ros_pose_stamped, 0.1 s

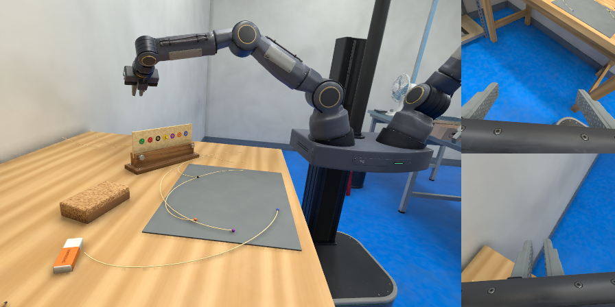R -85 -874 965, -70 -31 -65, -39 92 -2, 15. L 407 76 938, 32 -73 -60, -88 -46 10, 110. Camera 963 -636 1077, -94 12 -31, 11 99 7
right_pose: {position: {x: -0.0848, y: -0.8741, z: 0.9651}, orientation: {x: 0.175, y: -0.890, z: 0.094, w: 0.410}}
right_gripper: {position: 0.0150}
left_pose: {position: {x: 0.4074, y: 0.0759, z: 0.9376}, orientation: {x: 0.777, y: -0.446, z: 0.356, w: 0.267}}
left_gripper: {position: 0.1100}

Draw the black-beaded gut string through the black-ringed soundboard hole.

right_pose: {position: {x: -0.0628, y: -0.8459, z: 0.9656}, orientation: {x: 0.061, y: -0.917, z: 0.041, w: 0.392}}
left_pose: {position: {x: 0.4074, y: 0.0761, z: 0.9376}, orientation: {x: 0.776, y: -0.446, z: 0.357, w: 0.267}}
